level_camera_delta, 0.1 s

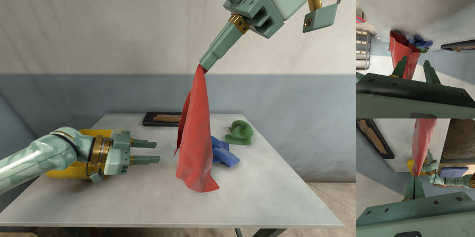R 56 25 250, -57 79 21, 0 26 -97, 2. L -75 276 254, 85 41 33, -31 -11 94, 44. Base. Head 0 32. Camera 1242, 0 52 85, 100 0 0

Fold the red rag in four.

R500500500500500500499 L504500496499492495500 B500500500 E499500
